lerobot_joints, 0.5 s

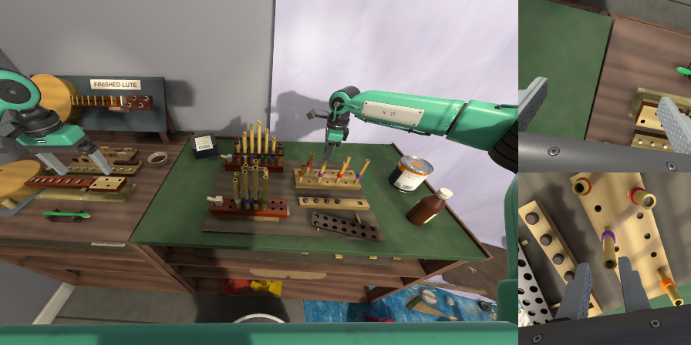R joints 103 40 -107 84 -79 82 -32, 676 -266 1098, 0 0 -100, 96 -29 0, 28. L joints 102 79 -85 110 98 -105 32, 481 467 1201, 0 0 -100, 0 100 0, 110. Torso joints 728. Base. Camera 138 0 1522, 72 0 -70, -1 -100 0
{"right_j1.pos": 102.8, "right_j2.pos": 40.2, "right_j3.pos": -107.0, "right_j4.pos": 83.5, "right_j5.pos": -79.5, "right_j6.pos": 82.5, "right_j7.pos": -31.7, "right_grip.pos": 25, "left_j1.pos": 102.1, "left_j2.pos": 78.9, "left_j3.pos": -84.6, "left_j4.pos": 109.8, "left_j5.pos": 98.2, "left_j6.pos": -105.3, "left_j7.pos": 32.1, "left_grip.pos": 100, "t1.pos": 727.8, "forward.pos": 0.0, "left.pos": 0.0, "turn_left.pos": 0.0}

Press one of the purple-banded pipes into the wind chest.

{"right_j1.pos": 99.8, "right_j2.pos": 40.4, "right_j3.pos": -107.7, "right_j4.pos": 82.7, "right_j5.pos": -81.2, "right_j6.pos": 79.7, "right_j7.pos": -31.5, "right_grip.pos": 25, "left_j1.pos": 102.1, "left_j2.pos": 78.9, "left_j3.pos": -84.6, "left_j4.pos": 109.8, "left_j5.pos": 98.2, "left_j6.pos": -105.3, "left_j7.pos": 32.1, "left_grip.pos": 100, "t1.pos": 727.9, "forward.pos": 0.0, "left.pos": 0.0, "turn_left.pos": 0.0}
